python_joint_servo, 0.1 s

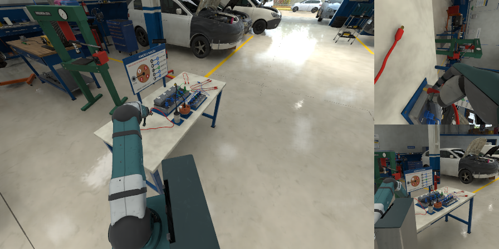R joints 91 59 73 -8 -61, 30 -777 932, -53 -49 -69, 69 -72 -1, 3, tips 16 33 124, 16 58 126, 7 45 62. Torso joints 673. Base. Head -103 45. Camera -77 94 1628, -16 -69 -71, -98 22 0
arm.servo_j([1.581, 1.038, 1.267, -0.144, -1.060])
arm.gripper.move(0.003)
arm.move_thumb(0.016, 0.033, 0.124)
arm.move_index(0.016, 0.058, 0.126)
arm.move_middle(0.007, 0.045, 0.062)
torso.move(0.673)
base.move(0.000, 0.000, 0.000)
head.move(-1.792, 0.788)

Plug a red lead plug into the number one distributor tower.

arm.servo_j([1.581, 1.038, 1.265, -0.142, -1.061])
arm.gripper.move(0.000)
arm.move_thumb(0.016, 0.046, 0.120)
arm.move_index(0.018, 0.045, 0.121)
base.move(-0.058, -0.002, 0.060)
